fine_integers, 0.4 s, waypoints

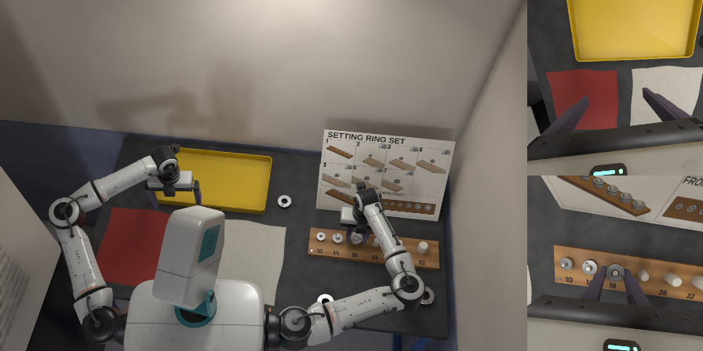R 446 -455 47, 0 0 -100, -10 -99 0, 41. L 497 127 170, 0 0 -100, 0 -100 0, 128. Base. Camera -393 -199 1739, 54 3 -84, 3 -100 -2
44575,-45481,4700,-31350,1627,-30,4095,49740,12731,17000,31415,25,6,12800,0,0,0

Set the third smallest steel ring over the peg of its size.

44510,-45486,3348,-31352,1620,-35,119,49732,12737,17000,31415,23,6,12800,-1,1,0
